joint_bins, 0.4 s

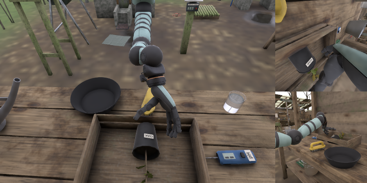R joints -1 77 44 -38 -71 -72, 825 70 143, 79 -39 -48, 13 87 -48, 96, tips 15 -20 119, 27 114 120, 5 114 121, -17 114 117, -41 109 98. Torso joints 41. Base. Camera 1127 55 624, -69 -7 -72, -7 100 -4

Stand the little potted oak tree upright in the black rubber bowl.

126 131 85 173 160 77 255 128 128 128 128 128 128 128 128 128 128 128 128 128 128 128 128 128 128 128
